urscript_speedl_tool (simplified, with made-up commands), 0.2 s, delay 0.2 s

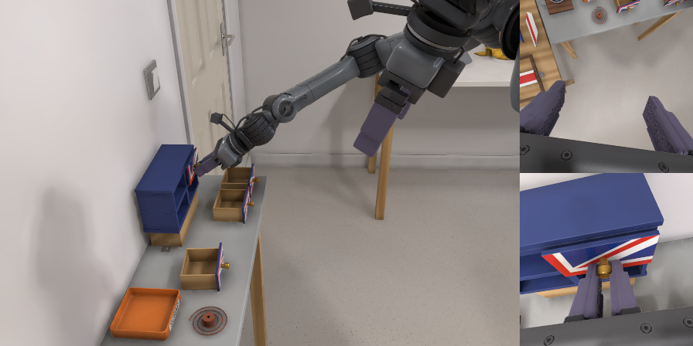R -196 670 1128, -80 59 9, 11 0 99, 15. L 145 274 554, -28 93 25, 54 -7 84, 94. Base. Camera 819, -3 52 85, 100 5 0

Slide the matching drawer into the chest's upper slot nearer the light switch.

right: speedl(in_tool([0.003, 0.001, 0.002, 0.00, 0.00, 0.00]), a=5)
right: rq_move(140)
left: speedl(in_tool([0.000, 0.000, 0.000, 0.00, 0.00, 0.00]), a=5)
left: rq_move(0)
set_base([0.000, 0.000, 0.00])
